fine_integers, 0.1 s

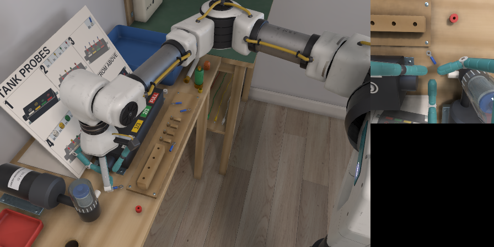R 566 71 41, 0 0 -100, 35 94 0, 19, tips 0 -16 167, 14 8 167, -14 8 168. Base. Camera 204 397 741, 29 -61 -73, -90 -44 1
56605,7144,4138,5623,30896,22,1894,0,-1575,16726,1373,816,16746,-1371,802,16769,0,0,0

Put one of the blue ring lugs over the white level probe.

56648,7164,3414,5555,30925,26,1905,0,-1542,16771,1392,837,16759,-1398,808,16782,19,0,0
